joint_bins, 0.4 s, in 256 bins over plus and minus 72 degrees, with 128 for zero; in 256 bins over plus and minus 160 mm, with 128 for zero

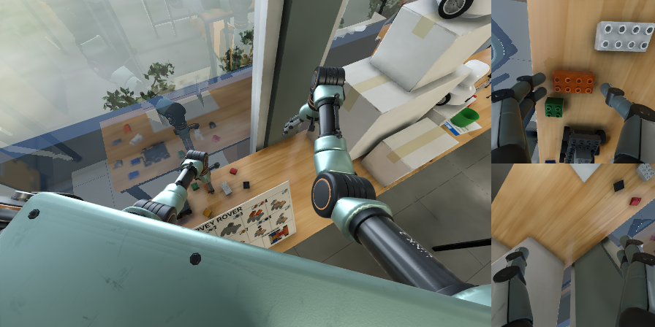R joints 43 -17 58 -12 -102 -81, 615 -90 334, 0 0 -100, 0 100 0, 126, tips 0 -75 146, 12 74 147, -12 74 147. L joints 13 5 52 5 -65 42, 447 288 35, 0 0 -100, -70 -72 0, 78, tips 0 48 145, 12 -47 147, -12 -47 147. Torso joints 924. Base. Camera 119 17 928, 47 12 -87, 24 -97 0

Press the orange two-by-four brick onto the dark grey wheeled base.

128 128 128 128 128 128 255 128 128 128 128 128 128 128 128 128 132 128 118 128 135 127 130 128 123 128 128 133 128 128 133 128 128 128 128 128
